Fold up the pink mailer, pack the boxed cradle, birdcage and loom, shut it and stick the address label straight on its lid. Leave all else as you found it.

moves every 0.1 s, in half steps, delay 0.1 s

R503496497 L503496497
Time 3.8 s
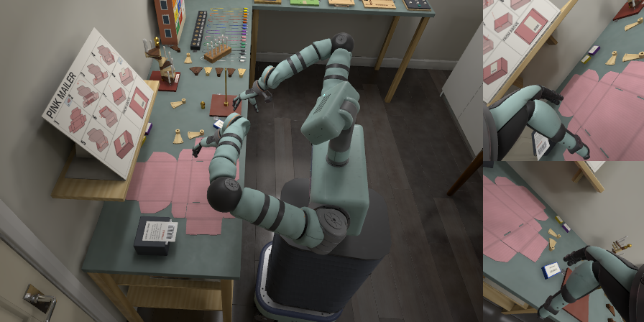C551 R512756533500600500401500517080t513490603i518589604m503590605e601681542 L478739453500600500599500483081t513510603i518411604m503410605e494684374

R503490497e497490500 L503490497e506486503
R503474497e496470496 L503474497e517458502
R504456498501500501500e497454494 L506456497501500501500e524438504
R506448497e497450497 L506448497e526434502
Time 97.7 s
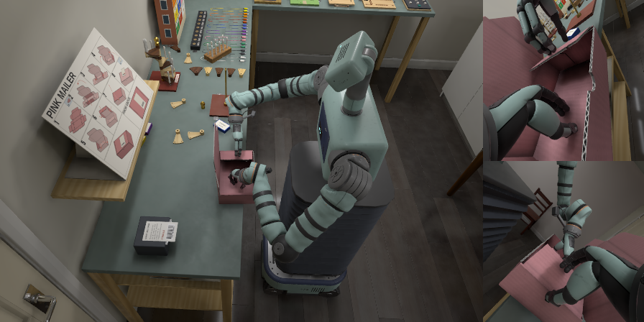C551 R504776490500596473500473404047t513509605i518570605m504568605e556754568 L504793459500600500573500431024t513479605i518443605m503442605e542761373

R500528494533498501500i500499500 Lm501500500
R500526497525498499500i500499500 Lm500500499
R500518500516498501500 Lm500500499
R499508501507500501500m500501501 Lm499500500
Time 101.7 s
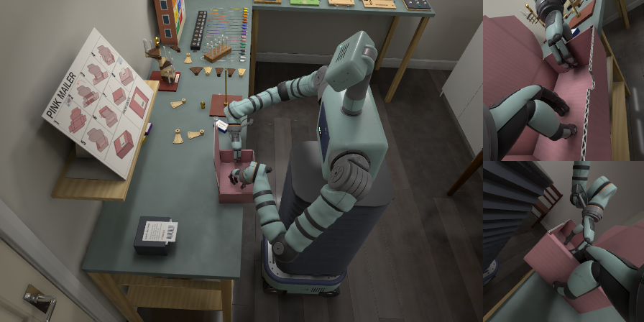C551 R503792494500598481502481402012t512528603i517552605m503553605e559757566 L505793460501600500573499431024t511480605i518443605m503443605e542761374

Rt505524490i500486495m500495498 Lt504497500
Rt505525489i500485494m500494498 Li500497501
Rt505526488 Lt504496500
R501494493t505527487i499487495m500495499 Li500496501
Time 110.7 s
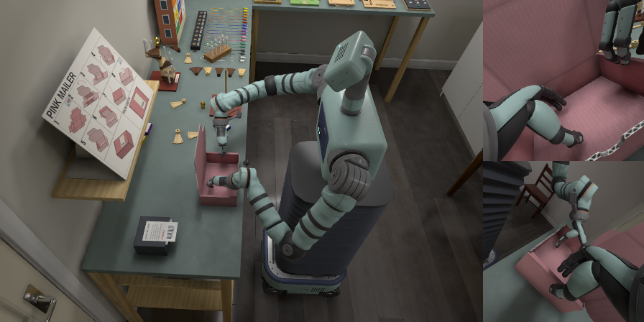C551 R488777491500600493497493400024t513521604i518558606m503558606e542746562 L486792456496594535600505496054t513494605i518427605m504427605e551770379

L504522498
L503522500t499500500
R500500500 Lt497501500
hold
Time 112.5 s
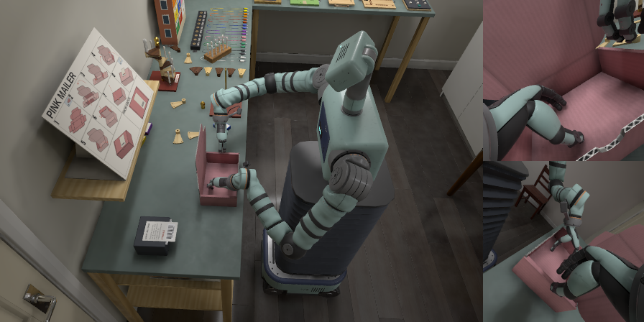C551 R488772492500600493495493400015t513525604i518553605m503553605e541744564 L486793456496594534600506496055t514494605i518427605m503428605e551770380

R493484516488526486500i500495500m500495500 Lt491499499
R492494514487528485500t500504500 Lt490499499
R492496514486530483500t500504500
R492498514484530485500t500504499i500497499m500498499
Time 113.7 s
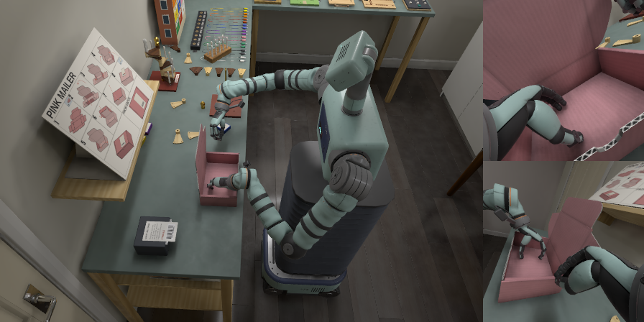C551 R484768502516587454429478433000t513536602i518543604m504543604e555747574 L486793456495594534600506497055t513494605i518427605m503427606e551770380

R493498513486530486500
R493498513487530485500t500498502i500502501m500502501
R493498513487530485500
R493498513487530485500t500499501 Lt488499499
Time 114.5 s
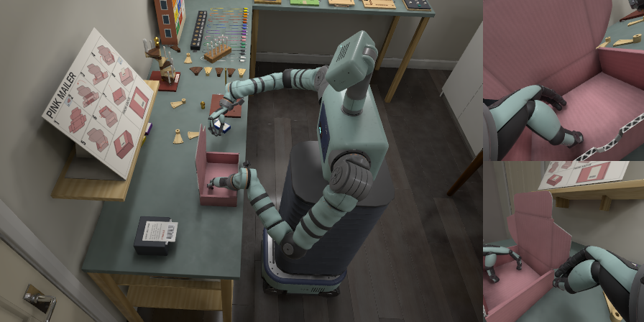C551 R482767508509572431404488475001t513532605i517546606m504546605e564748578 L486793456495594534600506497055t514494604i518427605m503427605e551770380

R490498513486530486500 Lt487499499
R478500512488528486500
R449502512490522487500
R424504510493516490500 Lt487500499m500502501
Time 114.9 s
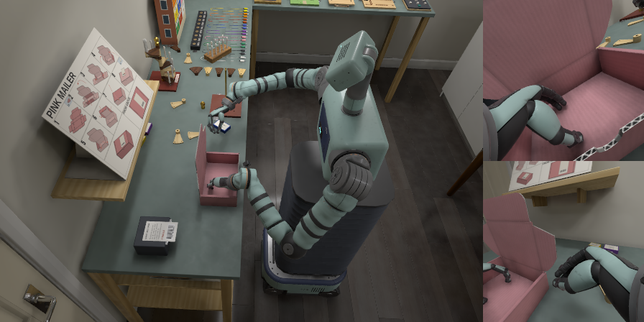C551 R478767511499563422400498499001t513532605i517546606m504546605e565749578 L486793456496594534600506497054t513494604i518427605m503427605e551770380

R410506505
R419506486
R457502453
R499500438503502503500e487518473 Lt486499499
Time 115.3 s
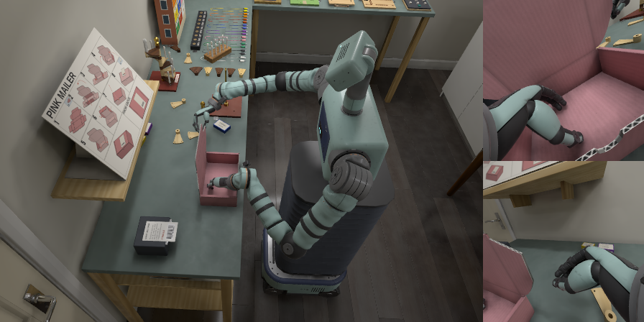C551 R462768511498561421400502504001t513532605i517546606m504546605e554749572 L486793456496594534600505497055t513494605i518427605m503427605e551770380

R534498453502502507500
R555498475500500511500
R555498489500500523500
R552502489501500531500
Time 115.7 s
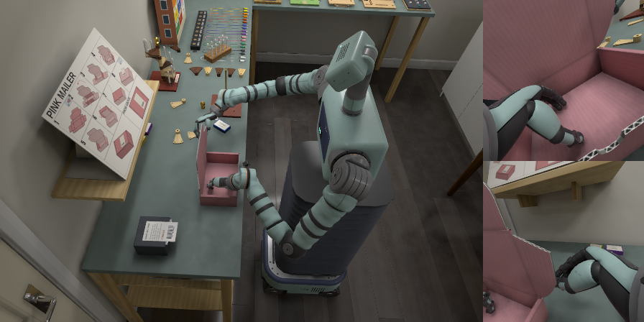C551 R468768502492561421400494505001t512533604i517546606m504546605e561755570 L486793456496594534600505497055t513494605i518427605m503427605e551770380

R553508479501498525500t501498500 Lt486499498
R547508468 Lm501501501
R532502453500500492500t500495501
R512494442498500476500t500494502
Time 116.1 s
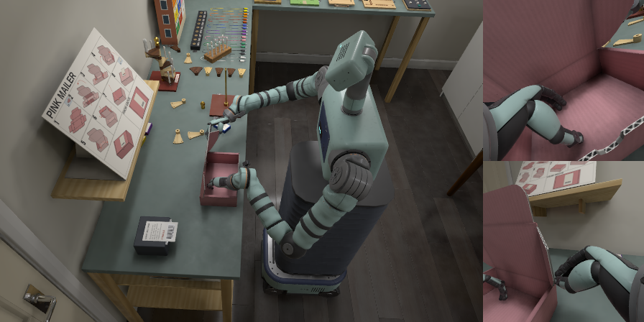C551 R478770498484560422402480505000t513536603i517546606m504546605e570761569 L486793456496594534600505497055t513494605i518427605m503427605e551770380

R490490438499498469500t501493502 Lt486499498
R479490441501498470500t500498501
R475492454500500480500t500501500
R483494475500500492500i501502500
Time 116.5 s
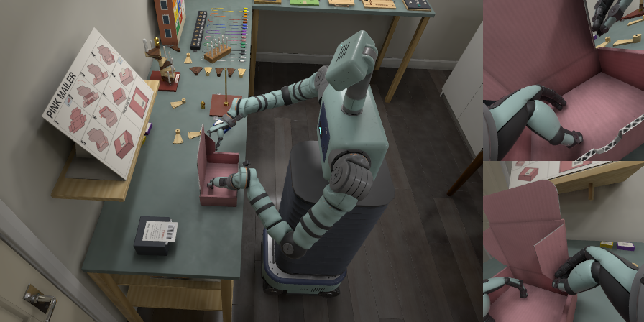C551 R477768485497561421400501505003t513530605i517545605m504546605e558761561 L486793457496594534600505497054t513494604i518427605m504427605e551770380

R503494506 Lm499501501
R515486536500500503500m500502501
R517470566
R514462575i500502501e529466556
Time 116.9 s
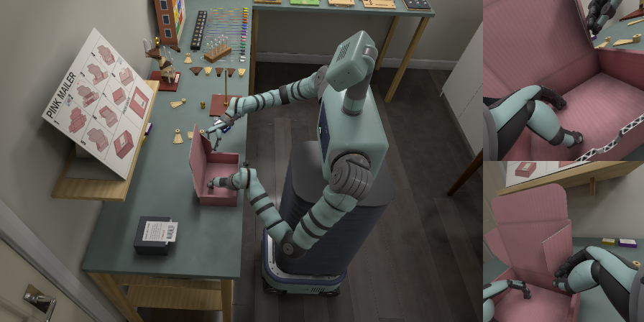C551 R479766490497561421400501505002t513532605i518546605m504546605e561758568 L486793457496594534600505497054t513494604i518427605m504427605e551770380

R510464559
R504474537 Lm499501501
R499488516i500499500
hold
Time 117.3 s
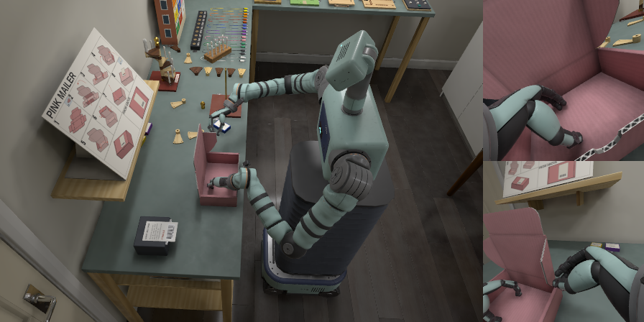C551 R481759502497561421400501505003t513532605i518547606m504547605e565753574 L486793457496594534600505497054t512494604i518427605m504427605e551770380

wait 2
Lm499501501
hold
R497500497 Lt487500499
hold
R498500496
R498500496501500501500
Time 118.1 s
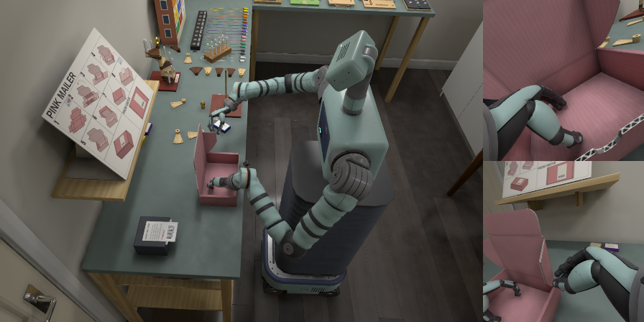C551 R481759502497561421400501505002t513532605i518546606m503547605e565753574 L486793457496594534600505497054t512494604i518427605m504427605e551770380

Lm498500501
R491488497501500499500 Lt488500499
R475466501508500497500
R456444499515500495500
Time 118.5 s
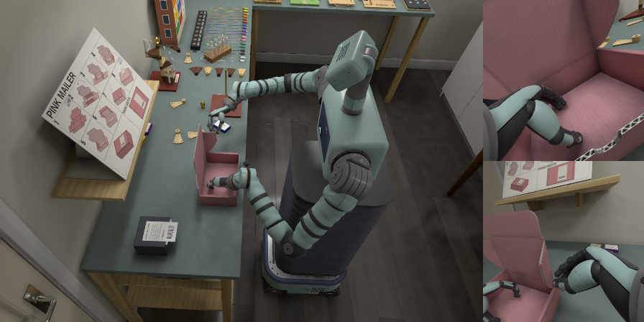C551 R478756502497563423400501505002t513532605i518546606m503547605e561750575 L486793457496594534600505497054t512493605i518427605m503427605e551770380

R442428497517500494500 Lt489501499m499501501
R433422491520500494500
R427424480520500497500
R430434466520500500500 Lt490501499
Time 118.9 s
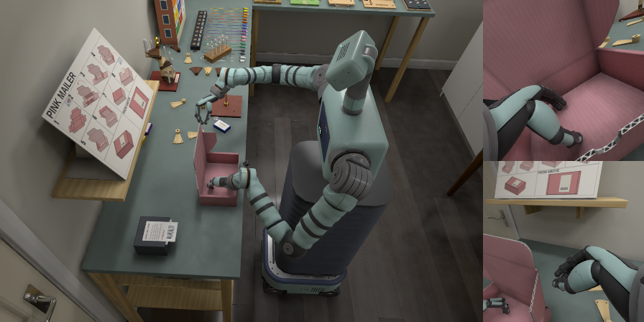C551 R467743501500573431400505505002t513532605i518546606m503547605e547739573 L486793457496594534600505497054t512494605i518427605m503428605e551770380

R445452445517500502500
R462470427513500504500
R477488414510500504500e452494437
R494498414509500505500 Lt491501499
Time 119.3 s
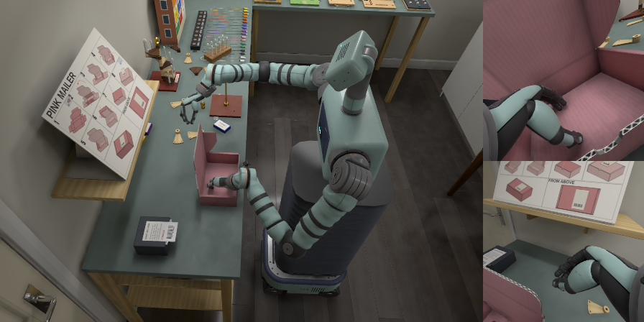C551 R456734489500580440400503505002t513532605i518546606m503547605e531728562 L486793457496594534600505497055t512494605i518427605m503428605e551770380

R517500428510500504500 Lm499499500
R534498447510502504500
R545496465509500503500 Lt491500499
R552496478508500500500
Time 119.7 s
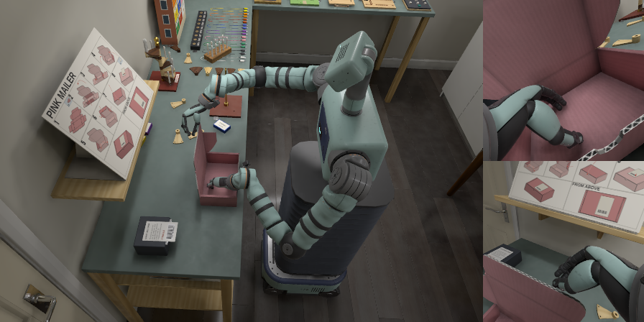C551 R462734475497584446400499505002t513532605i518546606m503547605e525727554 L486793457497594534600505496055t513494604i518427605m504427605e551770380

R556498485507500498500
R556498488
R555504492 Lm498499501
R556508493501500499500
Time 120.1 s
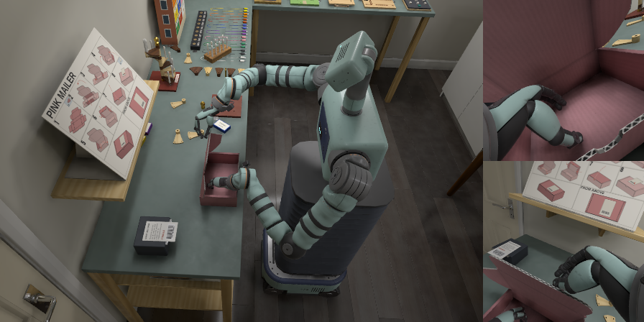C551 R473734473497586449400499506001t513532604i518546606m503547605e526727555 L486793457497594534600505496055t513494604i518427605m504427605e551770380

R556510493 Lt492501500m498499502
R555514495501498499500 Lt492500500
R554518496t500498500
R549524495
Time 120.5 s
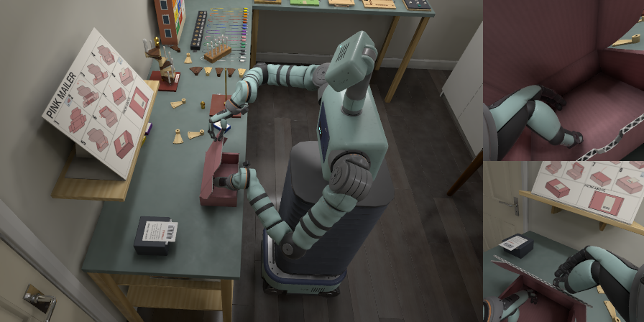C551 R487738472497586450400499505000t513535604i518546606m503547605e529728560 L486793457496594534600505496054t513494604i518427605m504428605e551770380

R541536495
R532546495t499493502
R518556495t499492503
R503558497t500498501 Lt493500500
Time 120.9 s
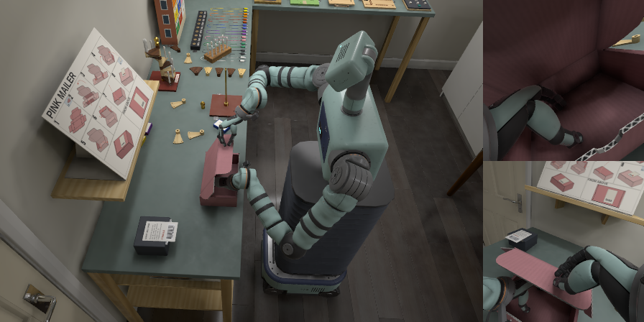C551 R493745472497586450400499505003t513532604i518547606m504549606e531732561 L486793457496594534600505496054t513494604i518427605m504428605e551770380

R490548499m500498500
R486528503t500502499
R489500514m499504502
R492478537497502497500m499506503e518486531 Lt493502499
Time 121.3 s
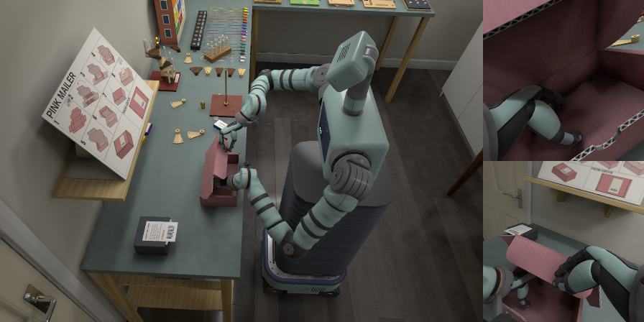C551 R493752472497586450400499505000t513531605i518546606m504542603e535738562 L486793457496594534600506496054t513493605i518427605m504426606e551770380

R494466567491502497500m499506502e541480559 Lm498500500
R492468589484500496500m499505502e567480578 Lt493502499
R484486601476500496500
R478500595470500496500
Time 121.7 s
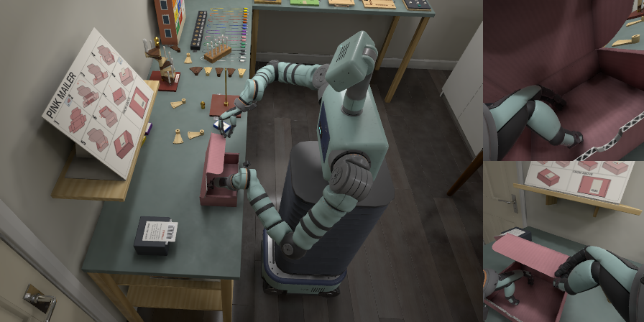C551 R492746488499582442400502505002t513532604i518546606m503548606e544734573 L486793457496594534600505496054t513494604i517427605m504427605e551770380

R479502580474500498500m501499500
R484500554482502499500m501498499
R492498523 Lt494501500m498499501
hold
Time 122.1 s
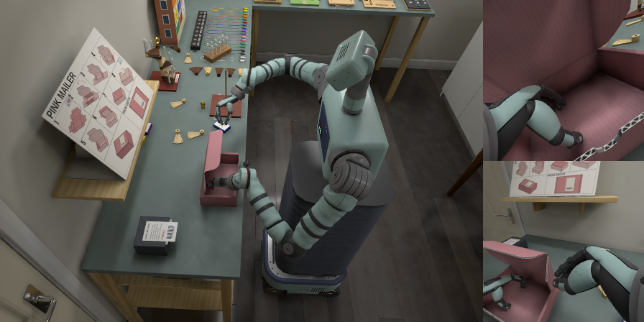C551 R489746503499570429400504505002t512532604i518546606m504547606e561734585 L486793457496594534600505496055t513494604i518427605m503427605e551770380

R497500497
R497500497
R493502499497500503500t500495501i500505500m500504500
R484510502492498509500t500490501i500511500m500510500
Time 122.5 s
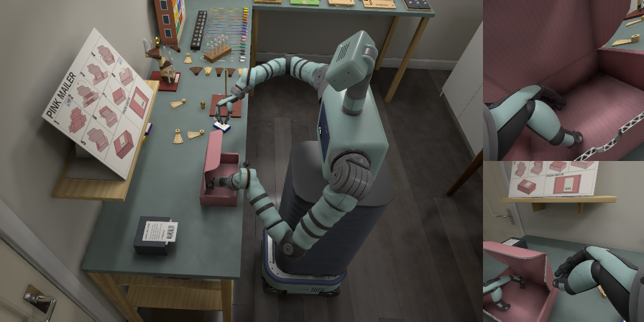C551 R489746503499570429400504505002t512532604i518546606m504547605e562734585 L486793457496594534600505496054t513494604i518427605m503427605e551770380

R475518506485498516500t500485500i500516500m500512500
R466524509479498522500t500482500i500518500m500516500
R460532504478500523500t500484500i500515500m500515500
R456540485478500520500m500511500 Lt494501501m498499502
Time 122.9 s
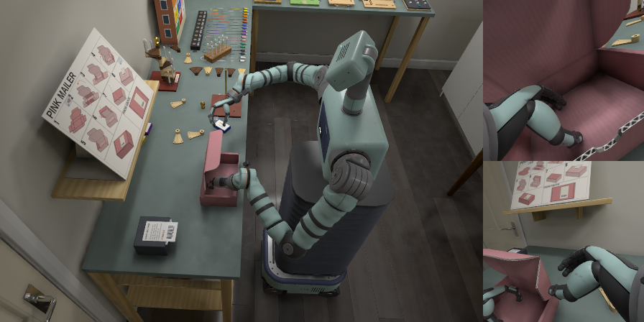C551 R483750505492560420400492504034t512516605i518564606m504562605e566742583 L486793457496594534600505496054t513494604i518427605m503427605e551770380

R457542464480500515500m500506500
R471534447489500509500e483554445
R483524437e482546447
R492514437500500500500e482536452
